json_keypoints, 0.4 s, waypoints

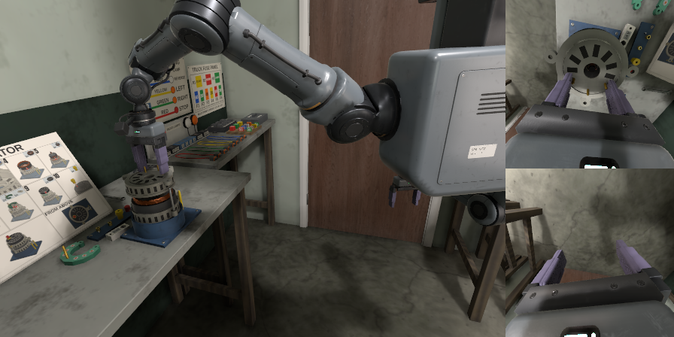R 480 -203 645, 0 0 -100, 0 100 0, 94. L 174 724 1020, 0 0 -100, 43 90 0, 63. Base. Camera -547 474 1288, 92 -3 -38, -6 -100 -7
{"right": {"points": [479.7, -203.5, 765.0, 479.7, -260.5, 645.0, 479.7, -146.5, 645.0]}, "left": {"points": [174.3, 724.4, 1139.7, 191.9, 761.9, 1019.6, 156.4, 686.6, 1019.8]}, "base": [0.0, 0.0, 0.000]}

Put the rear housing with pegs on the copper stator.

{"right": {"points": [480.0, -203.0, 765.2, 480.0, -260.0, 645.2, 480.0, -146.0, 645.2]}, "left": {"points": [175.3, 724.4, 1131.8, 190.5, 757.5, 1011.7, 159.8, 690.9, 1011.8]}}
